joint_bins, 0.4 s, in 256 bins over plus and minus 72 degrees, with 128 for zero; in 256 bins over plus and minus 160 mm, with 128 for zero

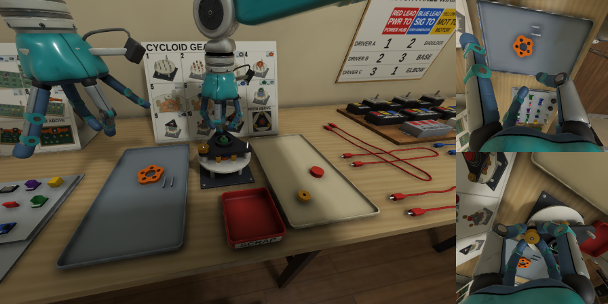R joints 82 24 -82 71 87 -78 -100, 513 -60 98, 1 0 -100, -96 30 -1, 27, tips 0 -21 124, 20 0 123, 0 20 123, -21 0 123. L joints 76 48 -72 107 -94 87 -54, 427 156 160, 0 0 -100, -61 -79 0, 22, tips 0 18 123, 92 0 112, 0 -18 123, -91 0 113. Torso joints 461. Base. Head -10 38. Camera 162 -15 286, 77 -14 -62, -18 -98 0

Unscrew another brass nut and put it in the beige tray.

127 128 130 128 127 127 218 57 128 128 128 129 128 128 128 129 128 128 128 128 128 128 128 128 128 128 128 44 128 128 128 128 128 128 128 128 128 128 128 128 128 128 128 128 128 128
